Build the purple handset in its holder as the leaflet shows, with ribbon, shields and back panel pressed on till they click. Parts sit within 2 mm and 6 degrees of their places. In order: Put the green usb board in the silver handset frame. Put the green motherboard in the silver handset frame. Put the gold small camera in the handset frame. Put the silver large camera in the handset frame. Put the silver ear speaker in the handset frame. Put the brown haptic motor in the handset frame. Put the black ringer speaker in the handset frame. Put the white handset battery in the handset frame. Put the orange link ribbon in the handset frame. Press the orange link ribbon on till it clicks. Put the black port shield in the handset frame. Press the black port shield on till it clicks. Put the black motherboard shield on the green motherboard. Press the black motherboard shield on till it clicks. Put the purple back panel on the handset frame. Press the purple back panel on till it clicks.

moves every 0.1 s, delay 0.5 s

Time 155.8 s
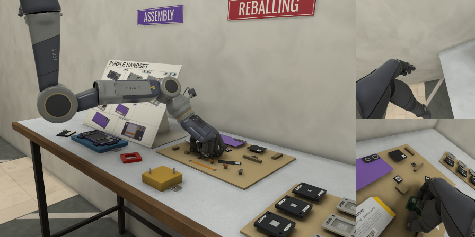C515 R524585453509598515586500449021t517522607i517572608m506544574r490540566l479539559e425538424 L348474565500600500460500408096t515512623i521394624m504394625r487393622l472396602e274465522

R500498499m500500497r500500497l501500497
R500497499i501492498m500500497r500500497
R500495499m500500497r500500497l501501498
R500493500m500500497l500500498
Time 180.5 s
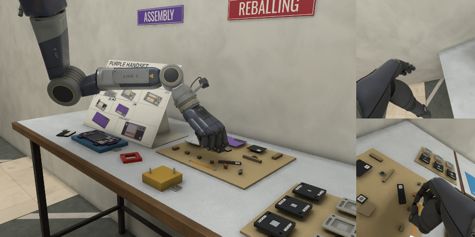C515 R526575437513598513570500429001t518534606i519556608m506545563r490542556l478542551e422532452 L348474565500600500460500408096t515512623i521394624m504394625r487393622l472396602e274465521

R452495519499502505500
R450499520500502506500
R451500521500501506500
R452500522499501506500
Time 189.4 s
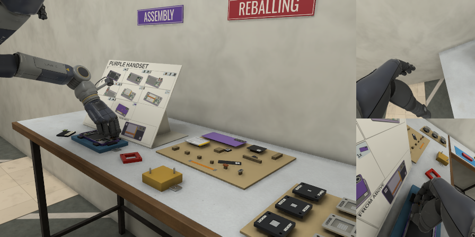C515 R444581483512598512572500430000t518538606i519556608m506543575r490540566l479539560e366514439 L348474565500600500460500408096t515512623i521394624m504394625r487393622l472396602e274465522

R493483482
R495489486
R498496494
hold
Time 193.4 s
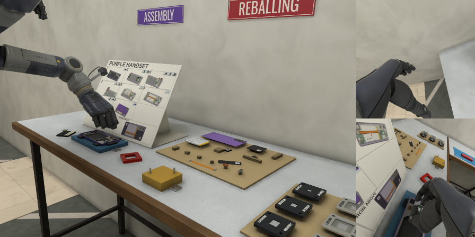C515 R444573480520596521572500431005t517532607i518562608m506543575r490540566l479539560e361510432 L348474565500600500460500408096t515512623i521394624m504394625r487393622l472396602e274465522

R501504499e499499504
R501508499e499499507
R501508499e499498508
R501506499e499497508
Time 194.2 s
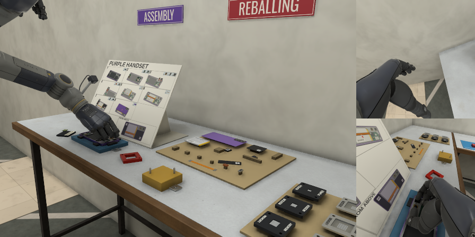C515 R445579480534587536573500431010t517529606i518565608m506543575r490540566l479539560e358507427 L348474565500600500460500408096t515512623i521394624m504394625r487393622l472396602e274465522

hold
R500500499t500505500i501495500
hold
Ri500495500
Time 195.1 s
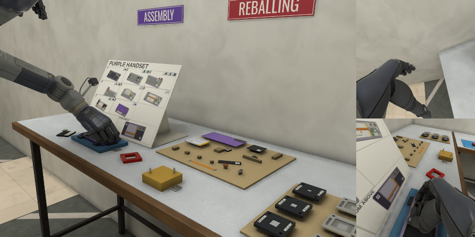C515 R445581481534587536573500431007t517531606i518563608m506543575r490540566l479539560e357506430 L348474565500600500460500408096t515512623i521394624m504394625r487393622l472396602e274465522

Rt500502498i500497497m500500499r500500499l500500499
Rt501504497i501495497m500500497r500500497l501500497
Ri501496498
Rt501505497i501495498m500500497r500500497e498496505
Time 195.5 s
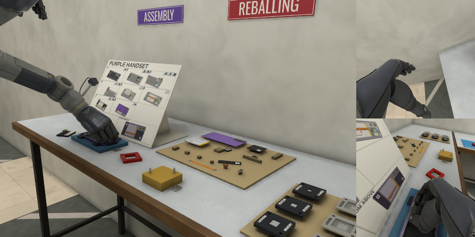C515 R445581481534587536573500431001t517534606i518557608m506543574r490540566l479539560e357506430 L348474565500600500460500408096t515512623i521394624m504394625r487393622l472396602e274465522

R501499499m500500497r500500497l501500497
Rm500500497
Rm500500497r500500497
Rm500500497r500500497l500500498
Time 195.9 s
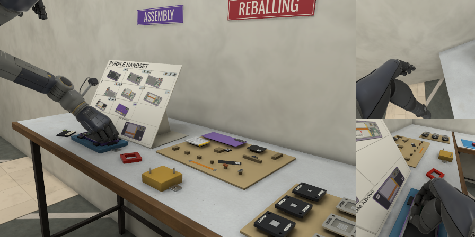C515 R445581481534587536573500431001t517534607i519556608m506543573r490540565l479539559e357506430 L348474565500600500460500408096t515512623i521394624m504394625r487393622l472396602e274465522

hold
Rm500500497r500501497l500500498
hold
R501499499496500504500m500500497l500501499
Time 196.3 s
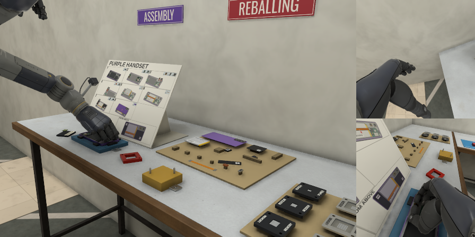C515 R445581481534587536573500431000t518534606i519556608m506543570r490540562l479539556e357505432 L348474565500600500460500408096t515512623i521394624m504394625r487393622l472396602e274465522

R501499499491500508500
R501499500489501510500m500501498r499501499l500501499e501487536
R501499500489501511500
R500500500490501510500
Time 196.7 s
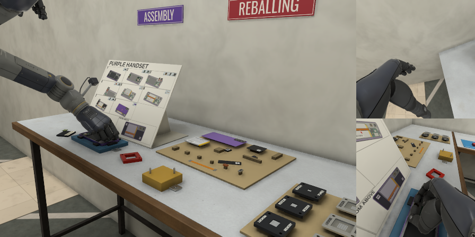C515 R445581481534587536573500431000t518534606i519556608m506543566r490540559l479539553e357505432 L348474565500600500460500408096t515512623i521394624m504394625r487393622l472396602e274465522

R500500499492501508500m500501500r500502499l500501499
R501500498494500506500
R501500499496500504500
R501501500496500504500
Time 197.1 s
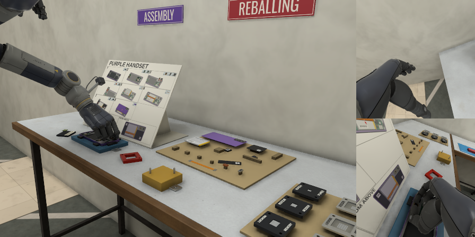C515 R445581480524594524572499431001t518534606i519556608m506544563r490541557l478541552e357501441 L348474565500600500460500408096t515512623i521394624m504394625r487393622l472396602e274465522

R501501500496500504500
R501500499498500503500
R500500499
R500500498500500500500
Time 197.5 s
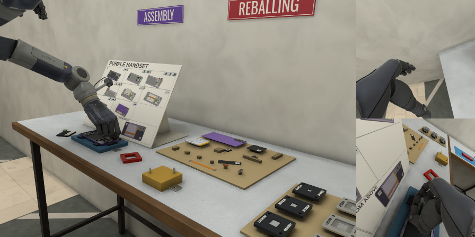C515 R445581480513598513572499430001t518534606i519556608m506545563r490543556l478542551e359498452 L348474565500600500460500408096t515512623i521394624m504394625r487393622l472396602e274465522

hold
R501500499
hold
hold
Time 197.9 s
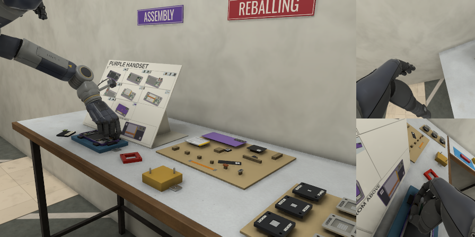C515 R445582480508599508572500430001t518534606i519556608m506545563r490543556l478542551e361497456 L348474566500600500460500408096t515512623i521394624m504394625r487393622l472396602e274465522

hold
Rt500502499i500497499
Rt501500500i500499500
Rt500498500i500502500
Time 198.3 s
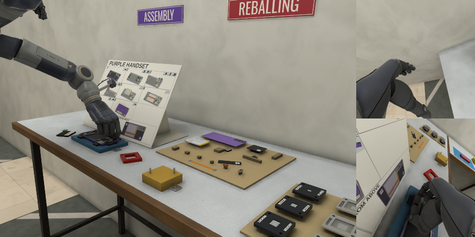C515 R445582480509599508572499430001t518534606i519556608m506545563r490543556l478542551e361497456 L348474565500600500460500408096t515512623i521394624m504394625r487393622l472396602e274465522

Rt500497501i500503500
Rt500495500i500505500
Ri499507500m500499503r500499502l500499501
Rm500499507r500496504l501498505
Rt499500500m500498508r500499505l500499504
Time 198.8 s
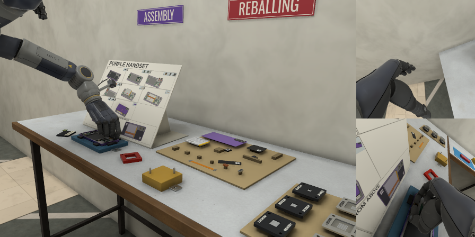C515 R445582480509599508572499430001t518534606i518556609m506545563r490543556l478542551e361498456 L348474565500600500460500408096t515512623i521394624m504394625r487393622l472396602e274465522

Rt500502500i500500499m500499507r500499503l501498504
R500498499m500500505r500501504l501499504
R500493498t500501500l501499504
R499488497501500499500r500501503l500501503
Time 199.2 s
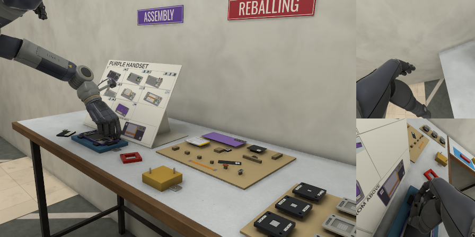C515 R445582480509599508572499430007t518530607i519559608m506545563r490543556l478542551e361498456 L348474565500600500460500408096t515512623i521394624m504394625r487393622l472396602e274465522

R498484496503500498500r500500502l500500502
R496482495504500497500
R497486495503500498500r500499501e491491492
R499493496r500499501e496494498
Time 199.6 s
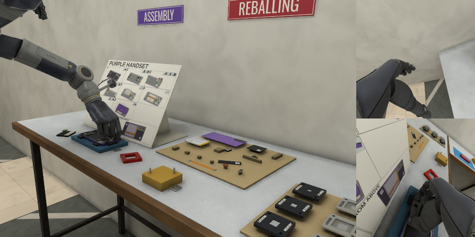C515 R445581480509599508572499430008t518530606i518563608m506543572r490541561l479539556e361497456 L348474565500600500460500408096t515512623i521394624m504394625r487393622l472396602e274465522

Re499498500
hold
hold
hold
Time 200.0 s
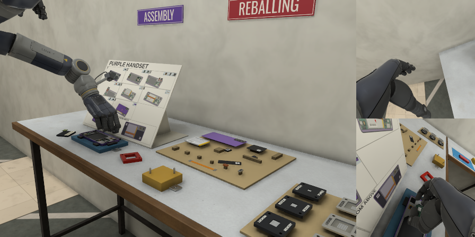C515 R444576479511599511572500430008t518531607i518563608m506543574r490541564l478539559e358494452 L348474565500600500460500408096t515512623i521394624m504394625r487393622l472396602e274465522

R511493493t500498500i500502500
R522486486500501499500
R533489479
R541495474500501500500e517507523
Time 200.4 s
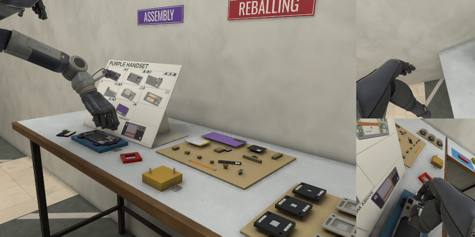C515 R444573479512599513572500431008t518531606i518563608m506543574r490540566l479539560e356493452 L348474566500600500460500408096t515512623i521394624m504394625r487393622l472396602e274465522

R544498472500502500500
R544499472
R544500472500501500500
R544499472500501500500
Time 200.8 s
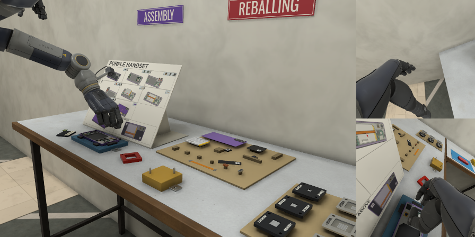C515 R447571477512598512572500430009t518530606i518564608m506544574r490540566l479539560e357493453 L348474565500600500460500408096t515512623i521394624m504394625r487393622l472396602e274465522

R544499473501501500500
R545500474501502500500
R546500479
R548500483500501499500
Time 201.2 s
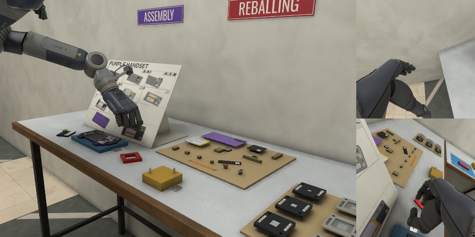C515 R464569466513598512570500429011t518529606i518565608m506544574r490540566l479539560e367498464 L348474565500600500460500408096t515512623i521394624m504394625r487393622l472396602e274465522

R550500489500501499500
R550500494500502500500
R551500498e552504509
R551500499500501499500e552498509
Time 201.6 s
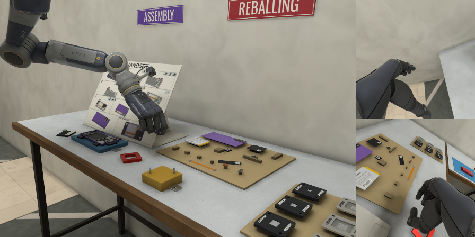C515 R484569455512598513569501427011t518529606i518565608m506544574r490540566l479539560e384508471 L348474565500600500460500408096t515512623i521394624m504394625r487393622l472396602e274465521

R551500499500501499500e551494506
R551500499500502499500e552492503
R552499500e551490500
R552499500501501499500e551488495
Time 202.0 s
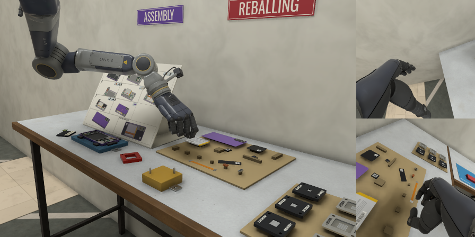C515 R508569448513598512567501426011t518529606i518565608m506544574r490540566l479539560e406516474 L348474565500600500460500408096t515512623i521394624m504394625r487393622l472396602e274465521

R550502500501502499500e549488490
R546507500e545490486
R535512501e535494484
R524515501500501498500
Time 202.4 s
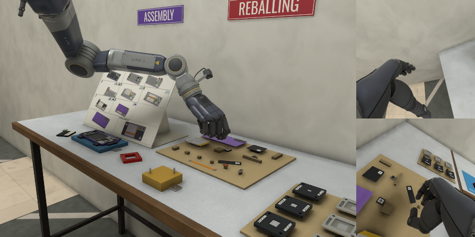C515 R530570448512599511565500424011t518529606i518565608m506544574r490540566l479539560e429514477 L348474565500600500460500408096t515512623i521394624m504394625r487393622l472396602e274465521

R512512501
R503507501
hold
hold
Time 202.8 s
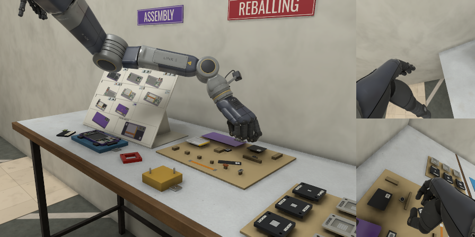C515 R552572447513599511564501423011t518529606i518565608m506544574r490540566l479539560e451509472 L349474565500600500460500408096t515512623i521394624m504394625r487393622l472396602e274465521

hold
hold
hold
hold
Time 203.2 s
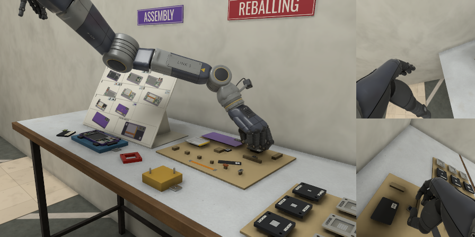C515 R559577447514598511563500422011t518529606i518565608m506544574r490540566l479539560e458509467 L349474565500600500460500408096t515512623i521394624m504394625r487393622l472396602e274465521

hold
R499499500
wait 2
R499499499
hold
R499503499500500501500
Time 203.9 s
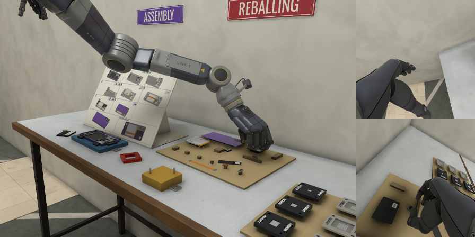C515 R559577448514598511563500422011t518529606i518565608m506544574r490540566l479539560e457509467 L349474565500600500460500408096t515512623i521394624m504394625r487393622l472396602e274465521

R500511499
R500516499500499501500
R499515499
R499510499
R499506499
hold
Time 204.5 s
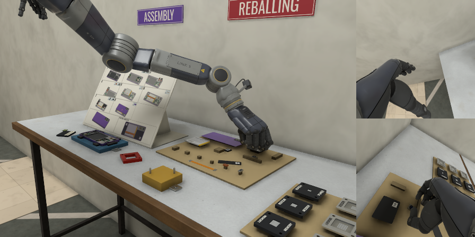C515 R558578448514598511563500422011t518529606i518565608m506544574r490540566l479539560e457509467 L349474565500600500460500408096t515512623i521394624m504394625r487393622l472396602e274465521

R500500499
Rt500504500i500496500
Rt500505500i500495500
hold
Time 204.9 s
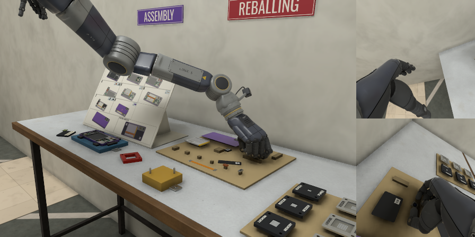C515 R558584448513599511564500423011t518529606i518565608m506544574r490540566l479539560e459511464 L349474565500600500460500408096t515512623i521394624m504394625r487393622l472396602e274465521

Ri501495500
Ri501495500
Rt500501500i501495500
Rt500499499i500499499
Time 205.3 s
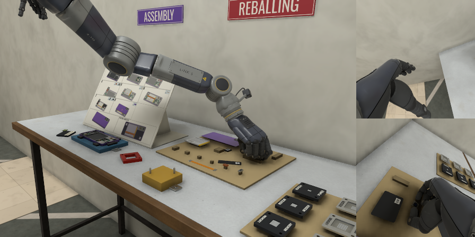C515 R559585448513599511564500423008t518530607i518563608m506544574r490540566l479539560e459511463 L349474565500600500460500408096t515512623i521394624m504394625r487393622l472396602e274465521

Rt500503497i500498497m500500498r500500498l500501498
Ri500497497m500500497r500500497l501500497
R499498499t501505498i501496498m500500497l501501497
R499496499m500500497r500500497l501501497
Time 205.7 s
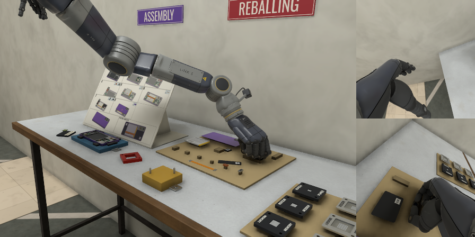C515 R559584448513599511564500423003t518533607i519559608m506544574r490540566l479539560e459511463 L349474565500600500460500408096t515512623i521394624m504394625r487393622l472396602e274465521

R499494499i501494498m500500497r500500497
R499492499t500504498m500500497l500500498
R499491499m500500497r500500497l500500498
R499489499
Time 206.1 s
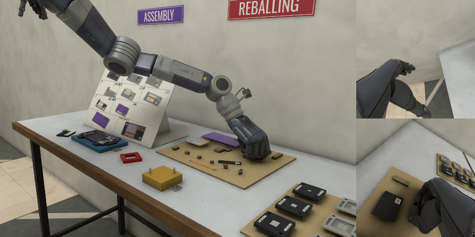C515 R559584448513599511564500423003t518533606i518559608m506544572r490540563l479539557e459511464 L349474565500600500460500408096t515512623i521394624m504394625r487393622l472396602e274465521

R500489500m500500497r500501497l500501498
R500490499
R499493499m500500497l500501498
R499497499m500501498r499501499
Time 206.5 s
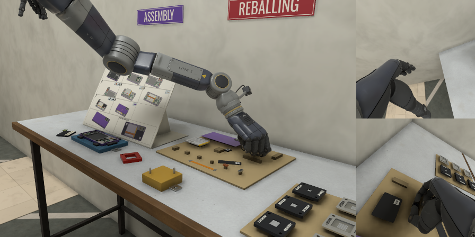C515 R558582448513599511564500423003t518533606i518559608m506544568r490540560l479540555e458511465 L349474565500600500460500408096t515512623i521394624m504394625r487393622l472396602e274465521

hold
hold
Rr500501499l500501499
Re498506495
